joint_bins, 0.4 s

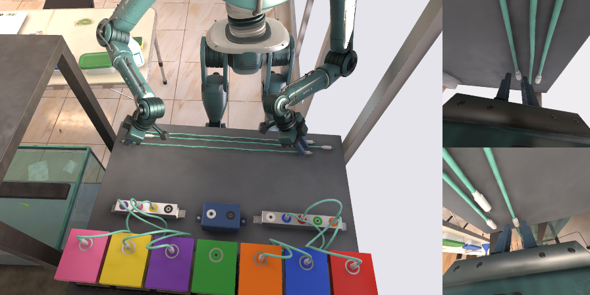R joints 3 47 -30 104 14 -102 -54, 326 -430 28, -5 -57 -82, 99 -10 1, 22. L joints 17 15 -53 97 -11 -110 -68, 384 166 28, 25 53 -81, -91 42 -1, 22. Torso joints 481. Base. Camera 907 -117 881, -53 1 -85, 3 100 -1

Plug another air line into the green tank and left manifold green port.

131 124 125 115 125 137 126 51 128 127 128 117 128 138 130 51 128 128 128 128
